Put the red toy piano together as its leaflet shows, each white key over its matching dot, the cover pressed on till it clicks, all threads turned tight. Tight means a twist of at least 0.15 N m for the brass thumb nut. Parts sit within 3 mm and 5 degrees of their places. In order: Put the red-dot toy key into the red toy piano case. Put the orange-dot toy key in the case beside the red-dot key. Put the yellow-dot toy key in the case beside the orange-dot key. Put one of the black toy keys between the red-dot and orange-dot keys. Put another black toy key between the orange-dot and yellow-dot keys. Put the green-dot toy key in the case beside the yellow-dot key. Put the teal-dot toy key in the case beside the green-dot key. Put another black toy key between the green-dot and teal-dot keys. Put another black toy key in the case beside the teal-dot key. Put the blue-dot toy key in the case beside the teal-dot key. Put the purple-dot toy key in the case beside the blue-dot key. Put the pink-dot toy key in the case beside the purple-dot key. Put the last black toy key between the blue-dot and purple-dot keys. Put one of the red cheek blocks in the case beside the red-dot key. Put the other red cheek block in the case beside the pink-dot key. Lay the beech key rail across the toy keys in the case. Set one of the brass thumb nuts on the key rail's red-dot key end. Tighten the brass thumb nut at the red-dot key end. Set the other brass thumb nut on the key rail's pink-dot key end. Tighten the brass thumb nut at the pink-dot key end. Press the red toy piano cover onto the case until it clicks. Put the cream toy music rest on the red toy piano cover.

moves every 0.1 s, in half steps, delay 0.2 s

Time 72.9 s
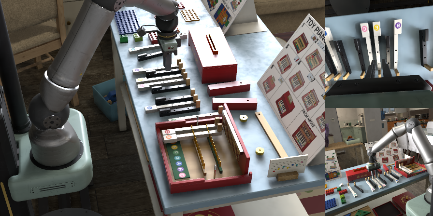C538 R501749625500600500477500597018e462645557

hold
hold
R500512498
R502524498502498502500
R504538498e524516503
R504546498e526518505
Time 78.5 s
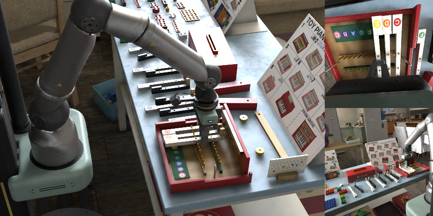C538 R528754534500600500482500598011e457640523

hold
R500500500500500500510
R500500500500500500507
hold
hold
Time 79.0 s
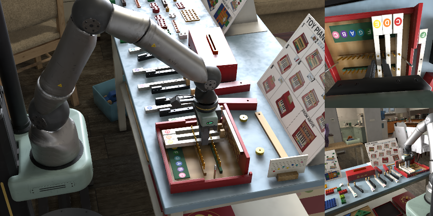C538 R528754534500600500482500598018e457641523

R500490500
R500470500
R493454514e472486505
R482444541500498500500
R473454567500494500500
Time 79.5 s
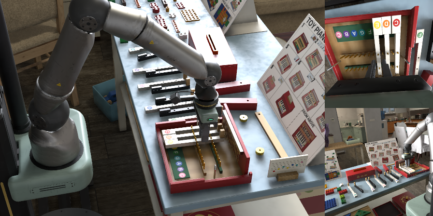C538 R528748535500600500482500598018e453639524

R466480585500494500500
R464500593500494500500
R462504594500494500500
R462504594502494502500
R462502594502494500500
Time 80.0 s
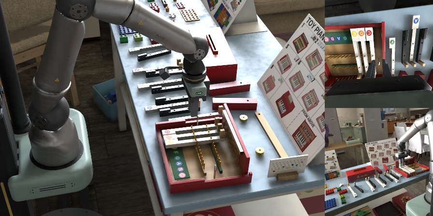C538 R518742558500600499477501597018e446635532

R462504594500494500500
R462504596500494500500
R464504595500494500500
R462502594502494500500
R462502596502494500500e521508521
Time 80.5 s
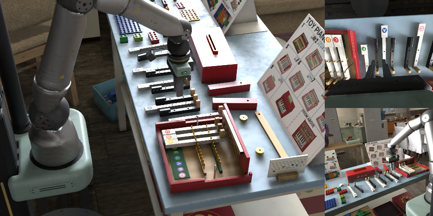C538 R509743582500600499472501596018e446635538

R462502596500494500500e525512525
R462504594500494500500
R462504594502494502500
R464502595502494500500
R462504594500494500500
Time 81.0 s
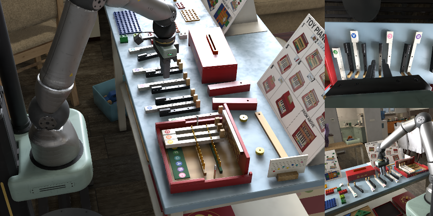C538 R497744611500600500466500594018e453639548

R460504594500494500500
R462504594502494500500
R462502594502494500500
R464502595500494500500
R464506593500494500500
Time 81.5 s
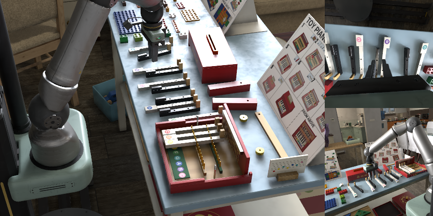C538 R486745638500600500461500592018e459645562

R466512587502494500500e517534559
R473516567e514530547
R484520539500498500500e509522530
R493516516
hold
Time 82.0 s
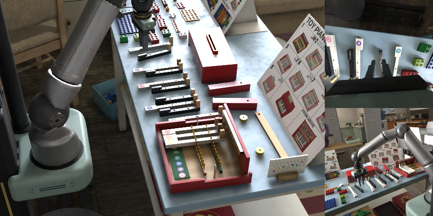C538 R478748658500600500457500590018e462653576

hold
R500500500
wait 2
R500520500
R500538500
R500540500
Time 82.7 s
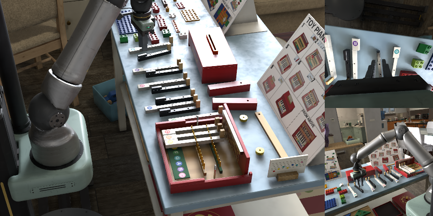C538 R478751658500600500457500590018e463654578

R500530500
R500518500
R500506500502500500500
R500500500
hold
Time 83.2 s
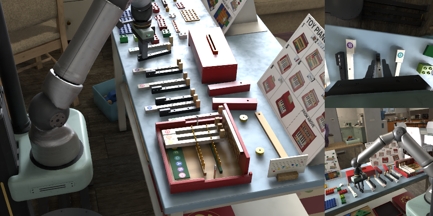C538 R478758658500600500457500590018e464656580

R500500500500500500482
hold
hold
hold
R500496500
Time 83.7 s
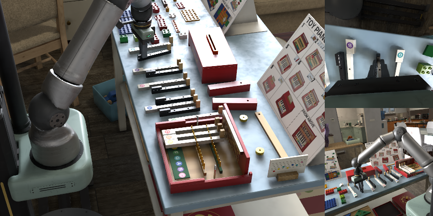C538 R478758658500600501457499590010e464656579

R500480500
R502462494
R509448470500502500500
R516444443498504500500
R523460421500506500500
R526482409500506500500
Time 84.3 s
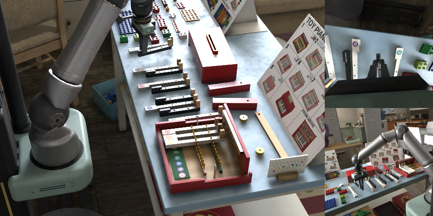C538 R479751655500600501457499590010e462652575

R530492405498506500500e483468435
R530492403498506500500
R530490403500506500500
R528490403500506500500
R528492405498506500500
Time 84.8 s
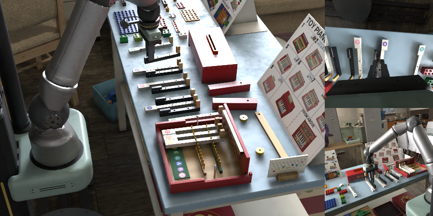C538 R487744631500600501462500593010e456642557

R528492403498508500500
R530490403500508500500
R530490403500506500500
R528492403498506500500
R530492403498506500500
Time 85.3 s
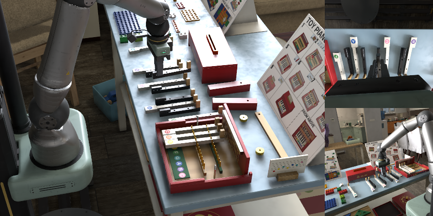C538 R496741601501600501469499595010e443634543

R530490403500506500500
R528490403500506500500
R528490403498506500500
R530492403498506500500
R530492403498506500500
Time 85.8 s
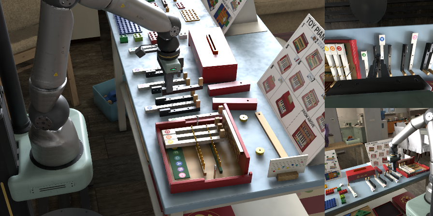C538 R504739574501600501475499597010e435632537

R528492405500508500500
R528496409500506500500
R526502419498506500500
R516512447
R507516472
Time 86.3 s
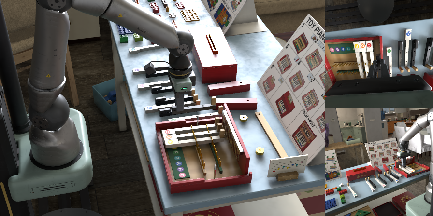C538 R512737548500600501480499598010e436632533

R503510488
hold
hold
hold
hold
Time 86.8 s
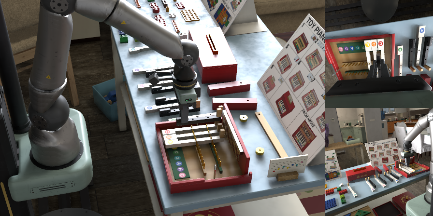C538 R513740542500600500482500598010e437633532

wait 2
R502518502
R502534502
R502534500e521506487
R502524500
R500524500
R500524502
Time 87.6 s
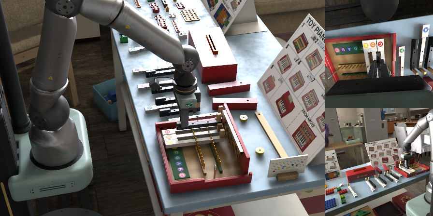C538 R514746542500600500482500598010e442634530

R500522500
R500518500
R500510500
hold
hold
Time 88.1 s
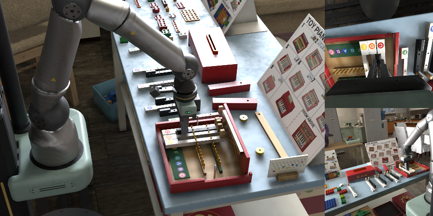C538 R514751542500600500482500598010e445635529

R500500500500500500510
R500500500500500500508
R500498500
R500480502
R498462508
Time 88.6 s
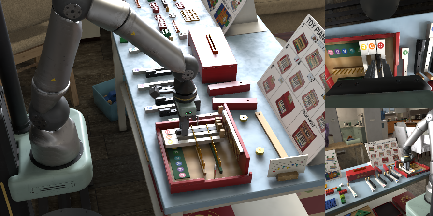C538 R514752542501600500482500598018e445635529

R488456536
R479464567
R472482589
R470498597500498500500
R470504601
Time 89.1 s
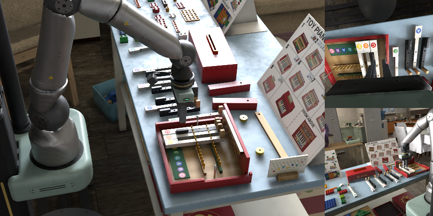C538 R511743553501600500482501598018e438633534

R470504601502498500500
R470506601
R468504601500498502500
R468504601
R470506599502498500500
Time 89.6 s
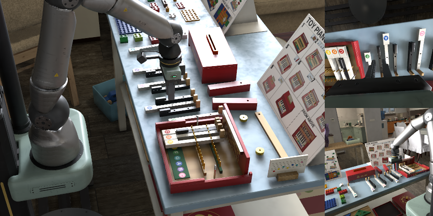C538 R502744581501600500480500598018e440634540

R470504599502498500500e533512523
R470504599e537516528
R470504599500498500500e537518536
R468504601
R470508595502498500500
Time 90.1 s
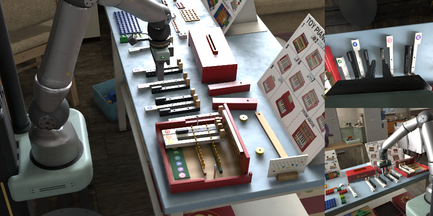C538 R494745606500600500479500598018e448636546

R474514583
R484520555
R491522528
R498512510
hold
